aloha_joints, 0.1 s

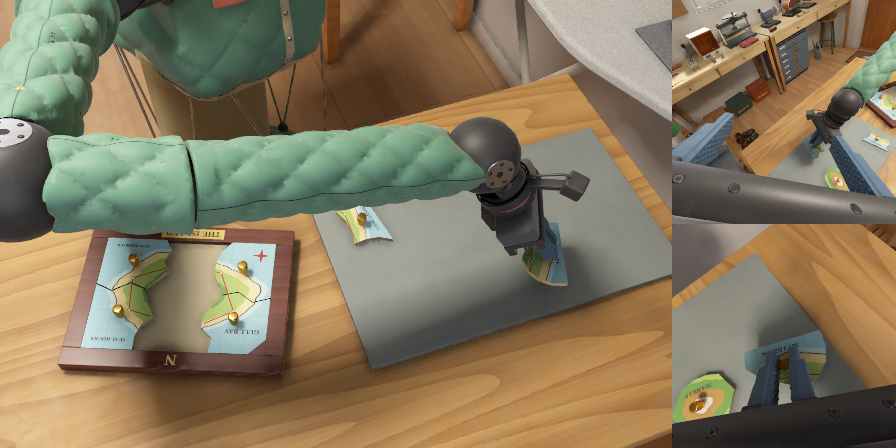R joints 112 30 -108 107 -91 47 31, 795 71 79, 36 43 -83, 76 -65 -1, 12. L joints 91 57 -44 111 -81 71 -17, 717 248 460, 58 -67 -46, -81 -42 -40, 110. Torso joints 483. Camera 1066 -466 913, -46 32 -83, 57 82 0
[1.592, 0.998, -0.772, 1.929, -1.415, 1.241, -0.303, 1.00, 1.950, 0.516, -1.890, 1.863, -1.589, 0.825, 0.545, 0.11, 0.483]

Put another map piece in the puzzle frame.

[1.593, 0.997, -0.773, 1.927, -1.415, 1.242, -0.304, 1.00, 2.012, 0.586, -1.918, 1.951, -1.644, 0.877, 0.737, 0.00, 0.482]
